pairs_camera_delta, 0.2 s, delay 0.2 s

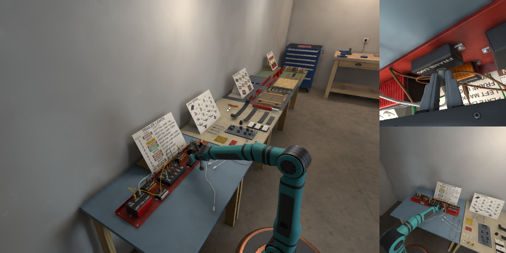R 9 237 1590, -41 31 86, -82 28 -49, 11. Base. Camera 1859, -1 -87 -49

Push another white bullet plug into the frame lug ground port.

position x=-1 y=+8 z=+5 rotation rx=-0.6 ry=+0.2 rz=-0.4 grip=-11 | base forward=+0 left=+0 turn_left=+0.0
